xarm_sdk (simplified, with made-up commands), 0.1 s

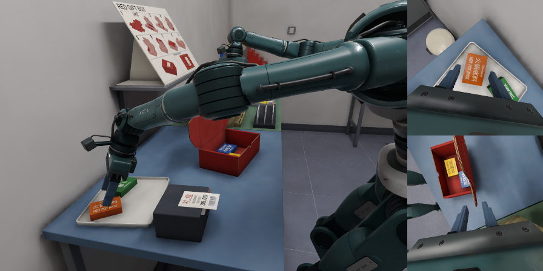R 560 -112 225, -3 34 -94, 100 8 -1, 32. L 615 473 60, 26 36 -90, 82 -58 0, 65. Base. Camera 67 802 453, 53 -76 -38, -83 -55 -4
right.set_servo_cartesian([559.7, -112.0, 225.0, -179.5, -19.9, 94.3])
right.set_gripper_position(245)
left.set_servo_cartesian([615.2, 473.0, 59.6, 180.0, -26.3, 54.9])
left.set_gripper_position(503)
base.move(0.0, 0.0, 0.0)

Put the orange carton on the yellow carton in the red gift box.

right.set_servo_cartesian([559.6, -111.8, 225.1, -179.5, -19.9, 94.3])
left.set_servo_cartesian([619.3, 474.9, 40.4, 180.0, -26.3, 54.8])
